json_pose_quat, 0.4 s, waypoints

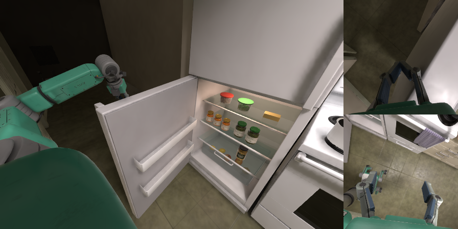R 369 -333 1284, 34 -4 -94, 8 -99 8, 99. L 358 704 1076, 30 31 -90, 74 -67 1, 0. Base. Head 46 31. Camera 102 64 1376, 59 61 -52, 72 -70 0
{"right": {"position": [0.369, -0.333, 1.284], "rotation": [0.031, 0.983, 0.045, 0.173], "gripper": 0.099}, "left": {"position": [0.358, 0.704, 1.076], "rotation": [0.082, -0.892, -0.397, -0.203], "gripper": 0.000}, "base": [0.000, 0.000, 0.000], "head": [0.799, 0.549]}

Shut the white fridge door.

{"right": {"position": [0.370, -0.332, 1.284], "rotation": [0.029, 0.984, 0.043, 0.170]}, "left": {"position": [0.388, 0.591, 1.066], "rotation": [0.067, -0.931, -0.284, -0.219]}, "head": [0.796, 0.550]}
